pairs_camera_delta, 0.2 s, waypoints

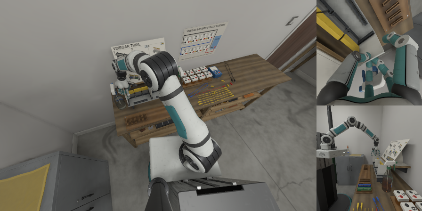R -271 -106 847, -15 55 82, -93 20 -30, 3, tips 0 -7 145, 58 -19 146, 6 9 147, -7 9 147, -59 -19 146. Base. Head -5 58. Camera 891, 0 -53 -85

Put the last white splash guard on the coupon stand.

position x=-3 y=-3 z=+11 rotation rx=+0.1 ry=+0.0 rz=+0.0 grip=-3 thumb thumb_x=+0 thumb_y=+8 thumb_z=-5 index index_x=-1 index_y=+0 index_z=+0 middle middle_x=-5 middle_y=-5 middle_z=-3 ring ring_x=+4 ring_y=-4 ring_z=-3 little little_x=+1 little_y=+0 little_z=+0 | base forward=+0 left=-1 turn_left=+0.0
